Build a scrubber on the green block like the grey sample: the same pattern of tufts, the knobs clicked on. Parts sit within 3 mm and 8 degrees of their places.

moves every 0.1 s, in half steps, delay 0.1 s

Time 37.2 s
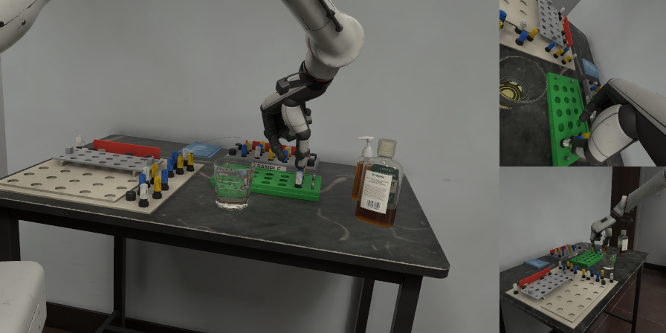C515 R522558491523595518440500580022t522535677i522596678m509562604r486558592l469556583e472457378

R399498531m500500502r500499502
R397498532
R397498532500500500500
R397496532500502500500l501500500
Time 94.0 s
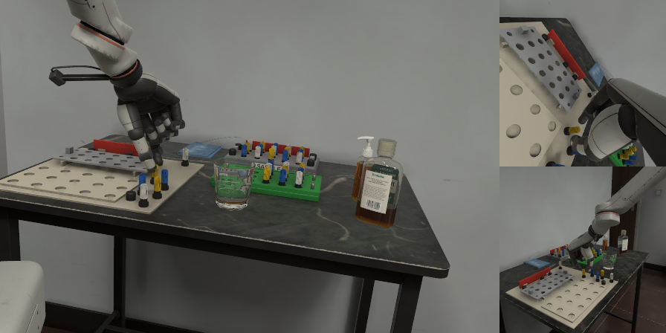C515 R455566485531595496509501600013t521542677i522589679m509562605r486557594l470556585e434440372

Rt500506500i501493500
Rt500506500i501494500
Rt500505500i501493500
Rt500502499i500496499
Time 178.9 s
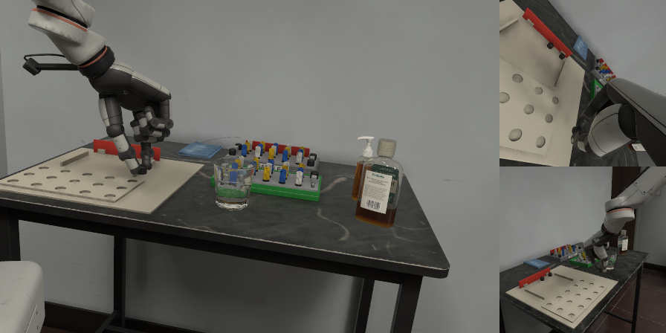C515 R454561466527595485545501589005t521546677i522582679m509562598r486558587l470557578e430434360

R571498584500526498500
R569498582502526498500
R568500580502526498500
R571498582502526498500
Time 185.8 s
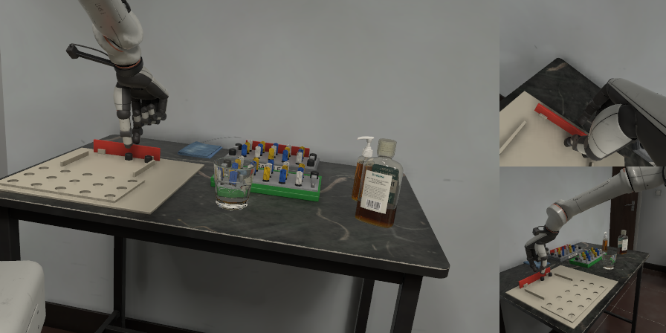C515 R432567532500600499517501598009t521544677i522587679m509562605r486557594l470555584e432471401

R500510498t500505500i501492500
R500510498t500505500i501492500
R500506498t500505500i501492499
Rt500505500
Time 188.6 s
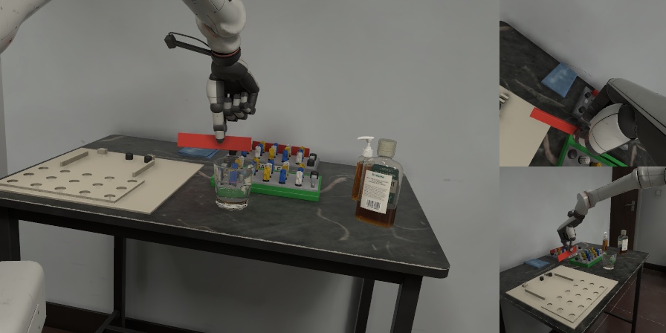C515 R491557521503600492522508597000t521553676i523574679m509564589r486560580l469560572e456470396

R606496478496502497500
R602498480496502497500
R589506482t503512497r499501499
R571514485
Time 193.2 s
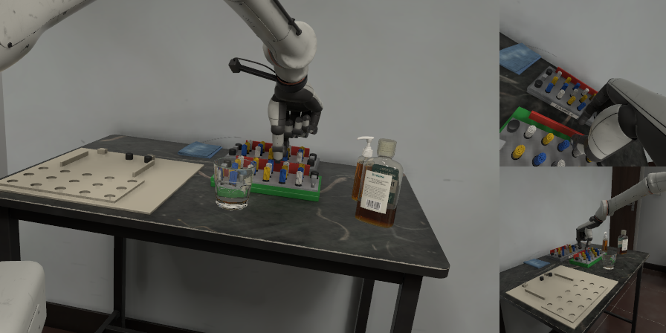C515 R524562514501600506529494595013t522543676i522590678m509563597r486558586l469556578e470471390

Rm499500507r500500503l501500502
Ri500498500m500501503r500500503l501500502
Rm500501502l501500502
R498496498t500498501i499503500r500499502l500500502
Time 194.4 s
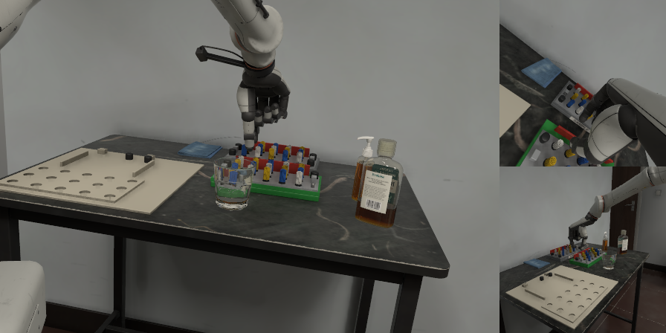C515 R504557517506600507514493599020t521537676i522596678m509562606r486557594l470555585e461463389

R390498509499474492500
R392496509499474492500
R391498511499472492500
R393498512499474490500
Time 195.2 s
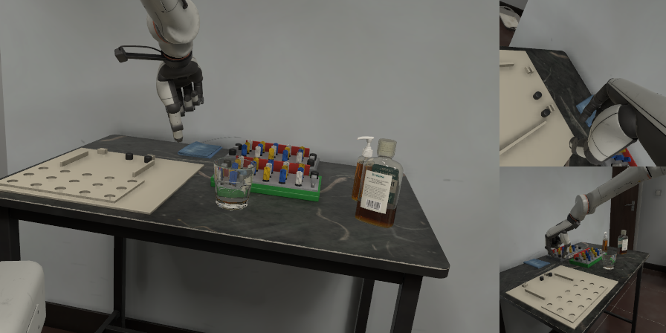C515 R455557523520598510472496596021t521537676i522596678m509562606r486557594l470555585e441458391

R393502512499474492500
R398510510499474490500
R426530506501476492500
R457548502501480494500
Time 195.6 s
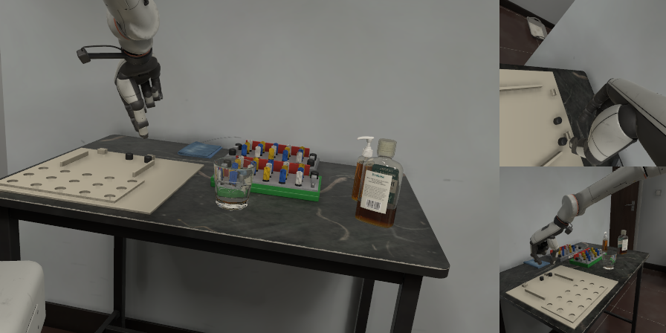C515 R435558526525596513456499590021t521537676i522596678m509562606r486557594l470555585e435459393

R486550498500488498500
R496536499
R502514498
hold
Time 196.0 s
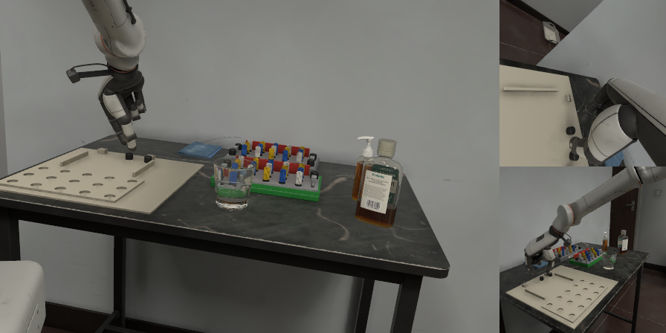C515 R430567526527595515447501585021t521537676i522596678m509562606r486557594l470555585e433463396

R500498498500500500500
R500498498
hold
hold
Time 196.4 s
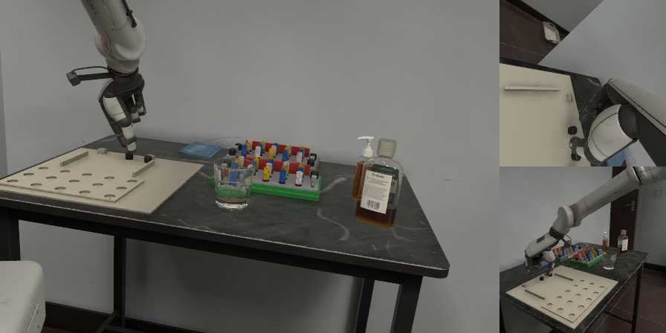C515 R430568526526595515447501585021t521537676i522596678m509562606r486557594l470555585e433464396

hold
R502504502t500505500i501495500
R501512504i501494500
R502518502t500505500i500494500m499500500
R502518500t500504500i500494500m500499500
R502512500t500504500i500494500
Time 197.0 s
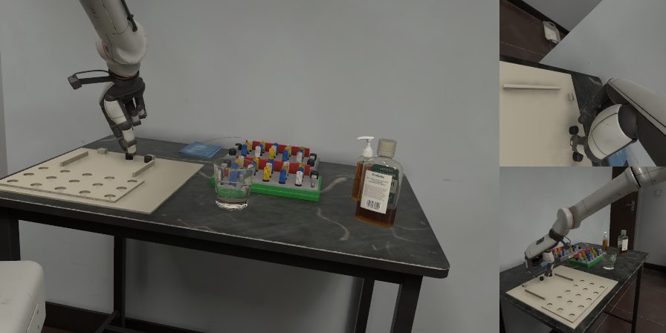C515 R430571527526595515447501585012t522542676i522590678m508562606r486557594l470555585e433466397

R500508500i500494500
Rt499504500i500494500
Rt499504500i500494500m500501500
Rt500501500i500498499
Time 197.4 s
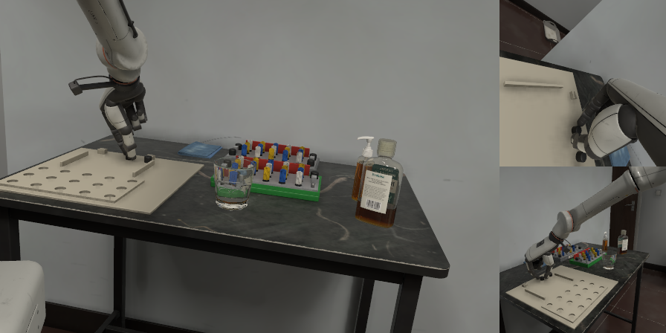C515 R430573527526595515447501585005t521546677i522583679m509561606r486557594l470555585e433467398

R500500498t501503499i501496498m500500497r500500498l500501498
Rm500500495r500500496l501501497
Rt501506499i501495499r500500496l501501496
Rt501505499m500500496r500500496l501501496
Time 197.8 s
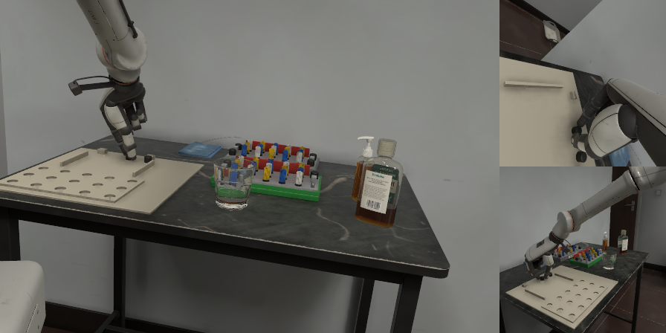C515 R430573527526595515447501585005t521546677i523582678m509562602r486557591l470556582e433467398

R501500496m500500496r500501497l500501497
hold
Rr500501498
hold
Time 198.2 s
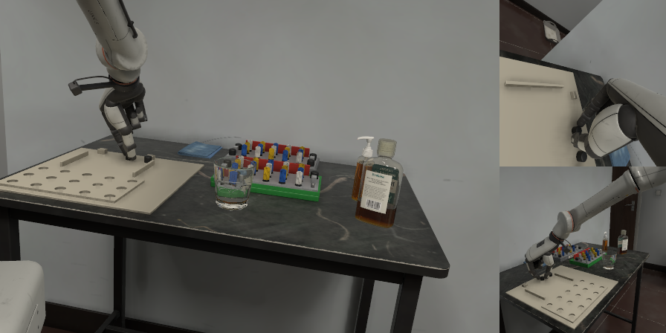C515 R430573527526595515447501585004t521546677i523582679m509562598r486558587l470557579e433466398

hold
R500484498
R502466498
R511444491
R527436479
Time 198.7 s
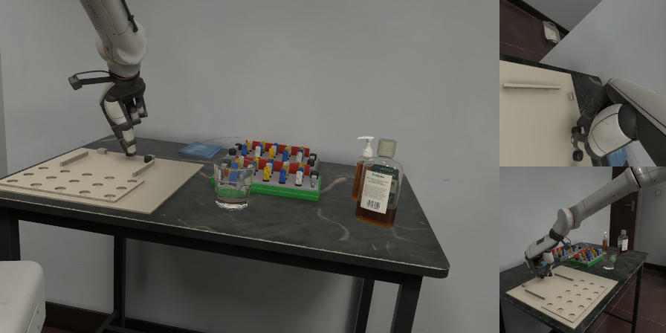C515 R431567526526595515447501585004t521546677i523582678m509562598r486558587l470557578e434463396

R550452460
R570476445
R579492436
R584496433
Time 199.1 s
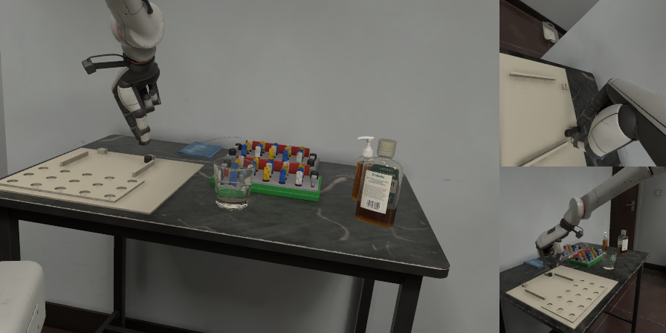C515 R444561516526595516447500585004t521546677i523582678m509562598r486558587l470557578e439453387

R585498439
R590500444
R593500452
R596500461
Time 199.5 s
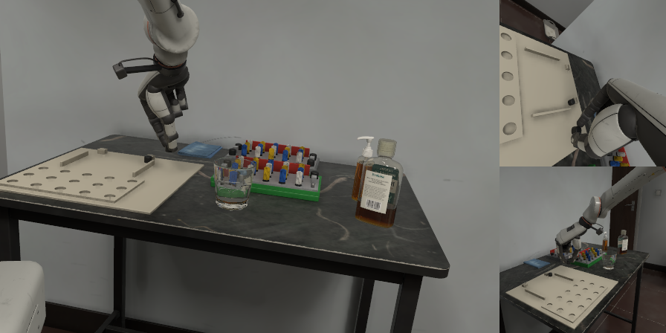C515 R463560504526595516447500585004t521546677i523582678m509562598r486558587l470557578e446448380

R598500465
R595500469
R582502473500500500500
R566506479
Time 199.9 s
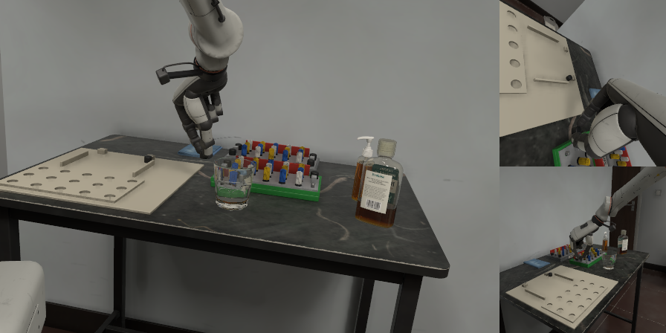C515 R483561498526595516446500584004t521546677i523582678m509562598r486558587l470557578e454448378

R541512483
R521514491
R509508495t502505499m500500499
hold
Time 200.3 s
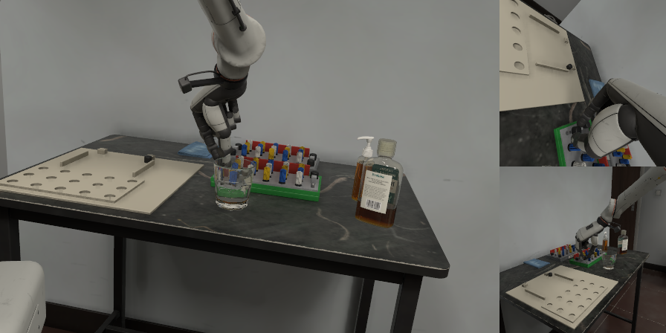C515 R490564496526595516446500584005t522546677i523582678m509562597r486558587l470557578e457450378

hold
R498498498
hold
R497502495
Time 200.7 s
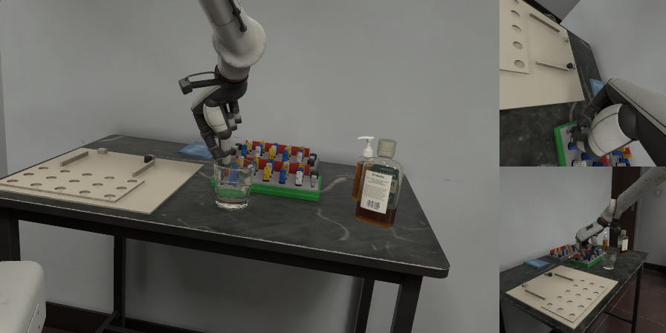C515 R490564496526595516447501585005t523546677i523581678m509562597r486558587l470557578e457450378

R495504491
R495506491
R499506496
R500506500
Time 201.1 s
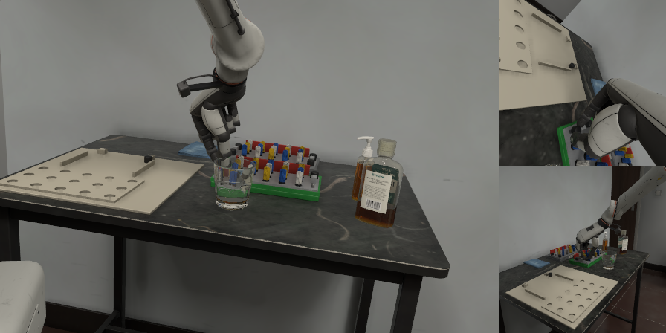C515 R489565495526595516447501585005t523546677i523581678m509562597r486558587l470557578e457450378

R502506502
R502506502
R500506500
R498508498
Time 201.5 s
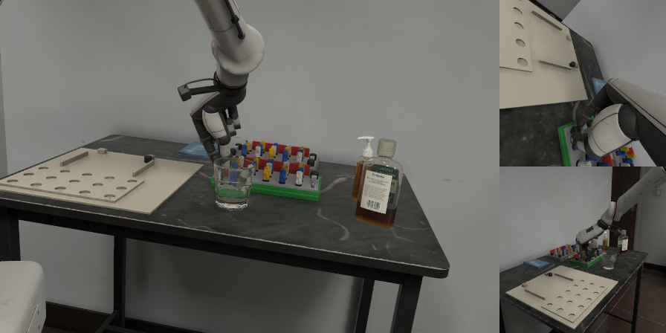C515 R489567495526595516447501585005t523546677i523581678m509562597r486558587l470557578e458451379

R498504498t499506499i500496499
R498500498
hold
hold
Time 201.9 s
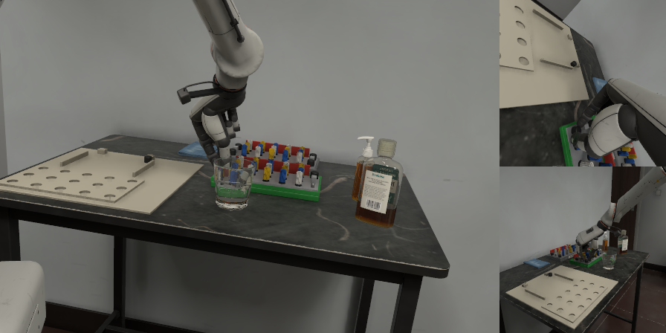C515 R489568495526595516447501585005t522546677i522582679m509562597r486558587l470557578e458451379

R500500498t500504499i500497499
Rt500501500i500499500
Rt500499500i500501500
Rt500498500i500501500
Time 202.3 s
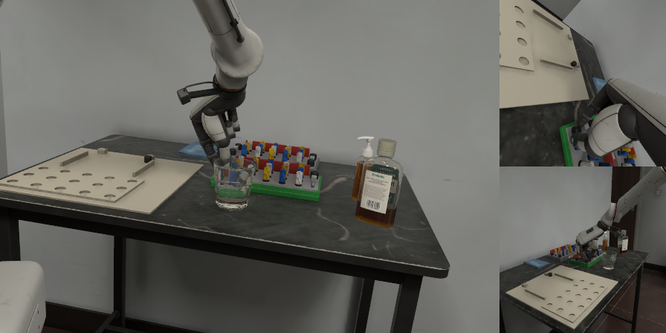C515 R489568495526595516447501585006t522545677i522582679m509562597r486558587l470557578e458451379

R500496498t501498500i500502500
R500492500t500497500i499503500
R496476499t500494499i499510499m500500502r500500502l500499502
R492462499500502500500t500490499i499513499m500499504r500500503l500499503
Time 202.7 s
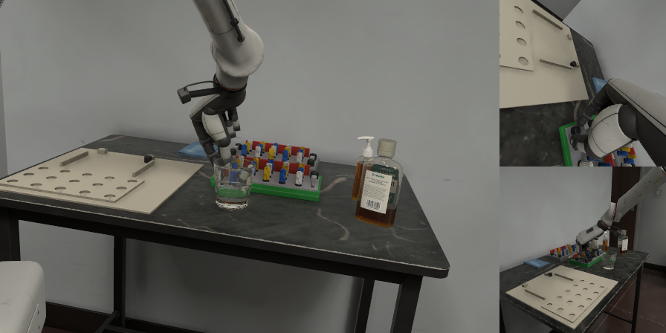C515 R489566496526595516447501585011t522542677i522586678m509562597r486558587l469557579e457450379

R484458500502512502500t500494500m500498505r500498504l501498504
R475470503501524504500t500498500m500499505r500500503l501499503
R469478504501532504500r500500503l500500503
R463488503501534504500m500501503r500500503l500500502
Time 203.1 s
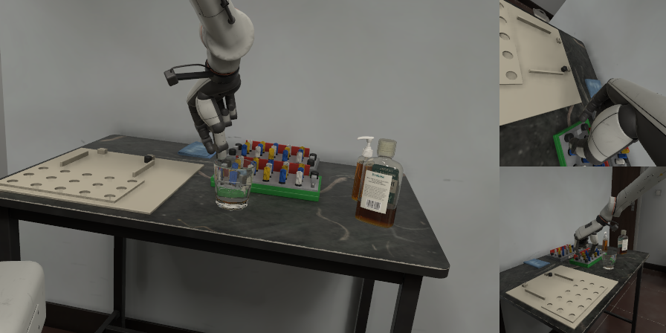C515 R485560496526596513457499590021t522536677i522596678m509561603r486557591l470555583e454447376

R465492505501532504500
R467496506501530504500i500499500
R471496506502528502500
R475498507502524502500
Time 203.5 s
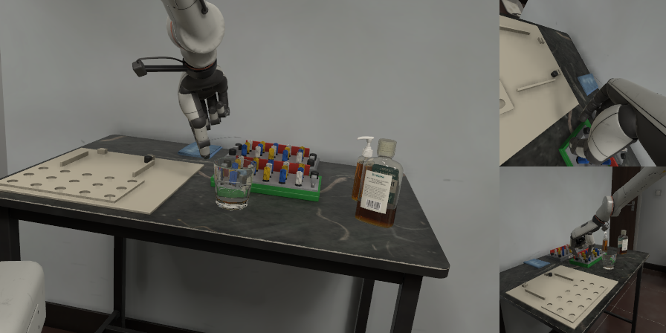C515 R478559497525597508480497598022t522536677i522597678m509561605r486557594l470555584e449444375

R479498509502522502500
R481498509501520504500
R481498509501520504500
R479498509502522502500
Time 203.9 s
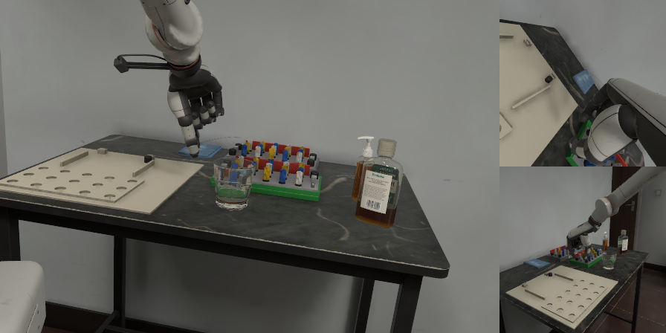C515 R474559499523597505496495600021t522536677i522596678m509561605r486557594l470555584e445444376

R480500511502522502500
R478498515501526504500
R475498517501530504500
R471496522503534505500
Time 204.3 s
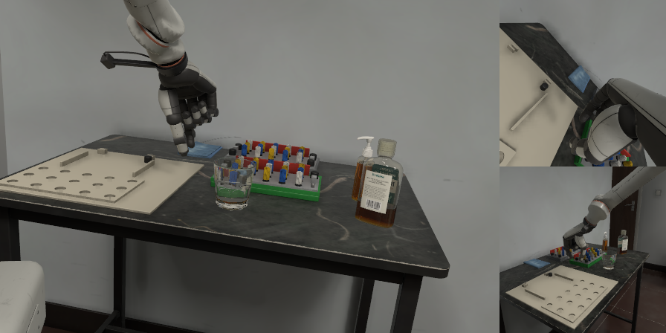C515 R468559503520598502517494598021t522536677i522596678m509561605r486557594l470555584e441446379

R470498524503536505500
R472498524503536505500
R472498524503536505500
R472498524501536504500
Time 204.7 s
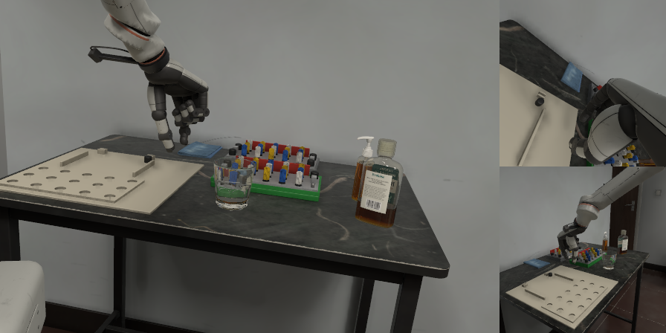C515 R463559508517599500540494591021t522536677i522596678m509561605r486557594l470555584e437449383

R470498524501536504500
R470498524501534504500
R472498524501534504500
R472500524501536504500
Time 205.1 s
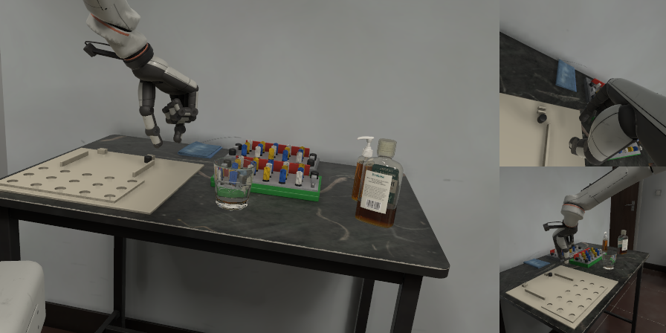C515 R456559513512599497563494577021t522536677i522596678m509561605r486557594l470555584e432456390

R470500524501536504500
R472500524501534504500
R473504522503534505500
R475510521503534505500
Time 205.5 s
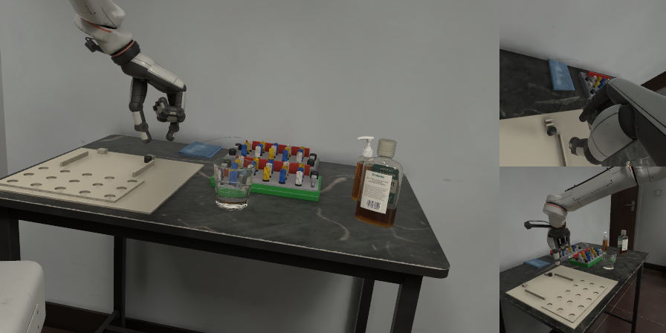C515 R449560520507600496584496554021t522536677i522596678m509561605r486557594l470555584e427470400

R475514521501534506500
R479518519501534506500
R486524512501530504500
R489526507501526504500
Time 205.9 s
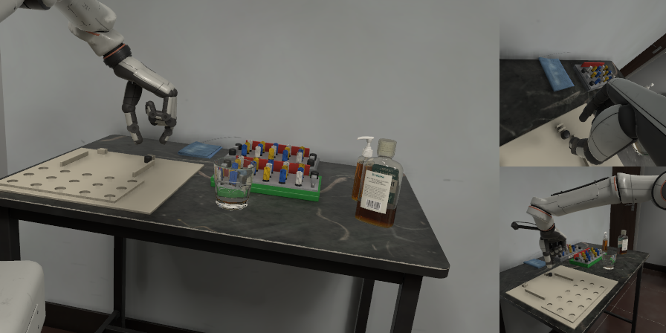C515 R445564524502600497595499531021t522536677i522596678m509561605r486557594l470555584e424488408

R494526503500514502500
R496524499500506502500
R500512498
hold
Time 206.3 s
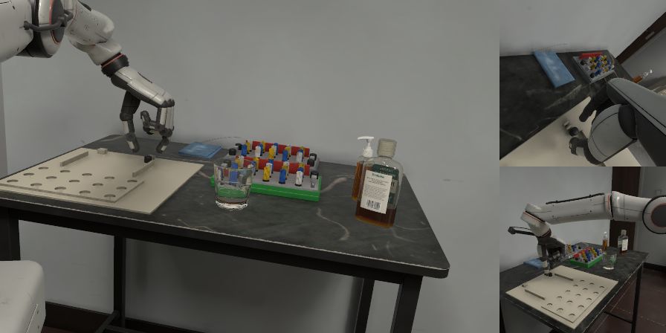C515 R443568524500600497597501523021t522536677i522596678m509561605r486557594l470555584e423499410

hold
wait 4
R501496496
hold
hold
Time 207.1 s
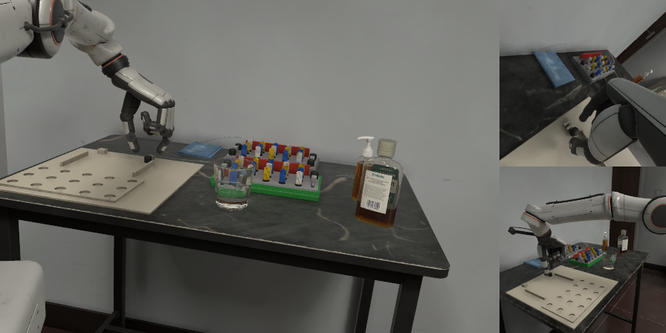C515 R444568524500600497597501524021t522536677i522596678m509561605r486557594l470555584e423499410

hold
R500506498t500503500i500498500
R502512498t500505500i500496500
R502518498
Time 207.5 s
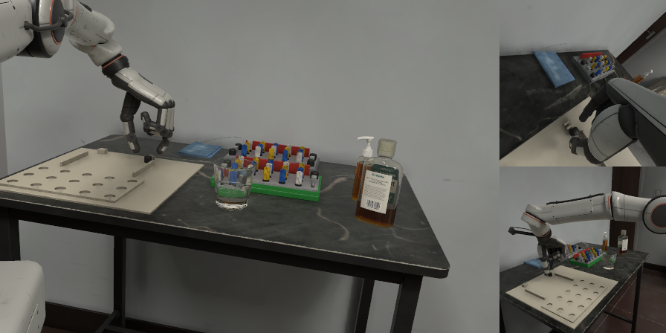C515 R444570524500600497597501524018t522539677i522595678m509561605r486557594l470555584e423500410

R502516498t500504500i500496500
R500514498t500504500i500496500
R500508498i500496500
R498504498t499504500i500496500
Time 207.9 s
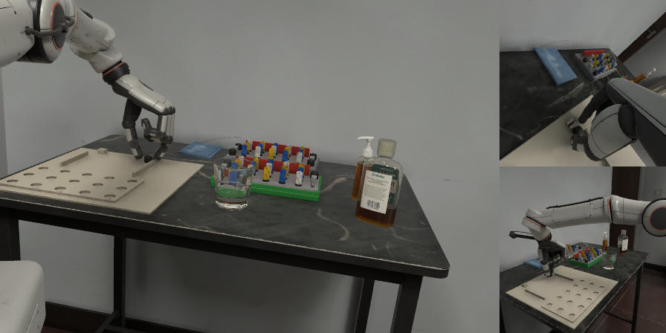C515 R444573525500600497597501524012t522543677i522591678m509561605r486557594l470555584e423501410

Rt499504500i500495500
R501498496t499504500i500495500
Rt500504500i500495500
Rt500504500i500495500
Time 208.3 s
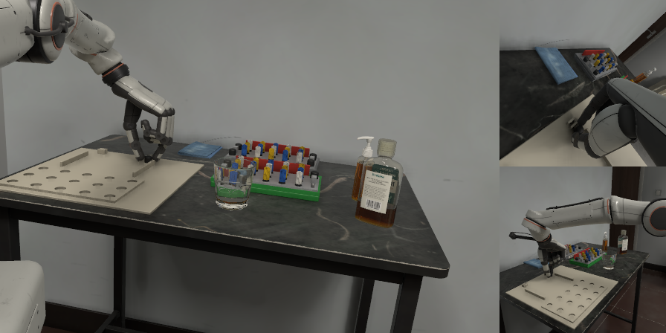C515 R444573525500600497597501524005t521547677i522586678m509562605r486557594l470555584e423501410

R500496498t501503499i501497499m499500499r499501499l501500499
R500482498m500500496r499501497l501501497
R501462496t501506498i501494498m500499495r500500496l501501496
R509436495500496500500t500506499m500500495r500500496
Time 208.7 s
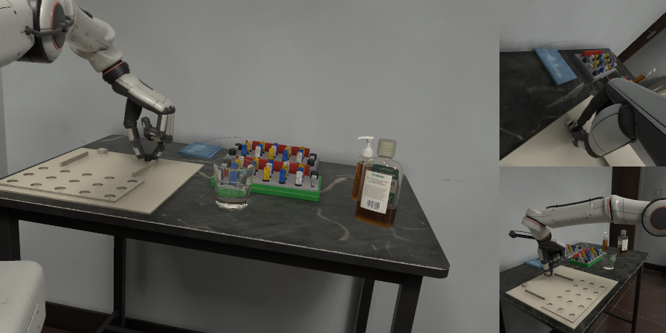C515 R444570525500600497597501524004t522548676i523584678m509562602r486557591l470556582e423500410

R519424491500494500500m500500496r500501496l500501497
R543438482500494500500
R562466472500494500500
R579482466500494500500
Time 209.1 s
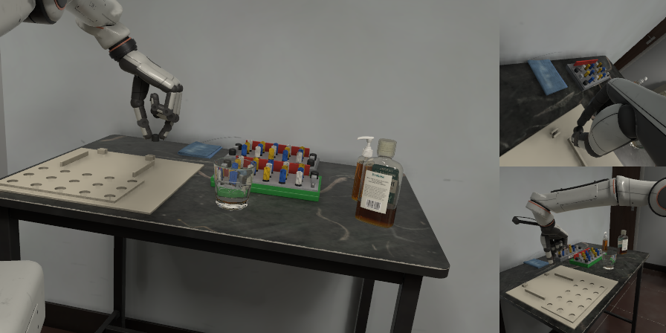C515 R452558522501600497596500528003t521548677i523584678m509562598r486558587l470557579e427483406

R590488462500492500500
R601494457500492500500
R603496456502492500500
R603496458502492500500
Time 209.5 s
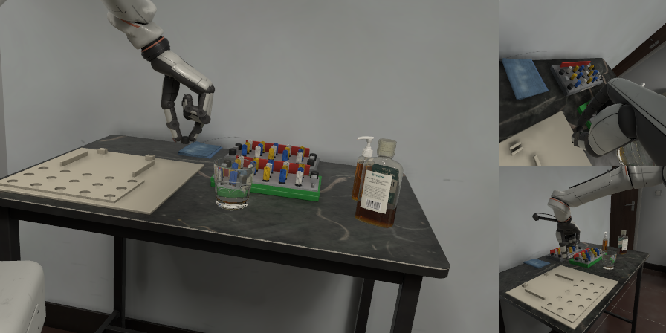C515 R473557513500600497594501534003t521548677i523584678m509562598r486558587l470557579e437467398

R603496458500492498500
R600498459500492498500
R600496459500492500500
R601496457500492500500
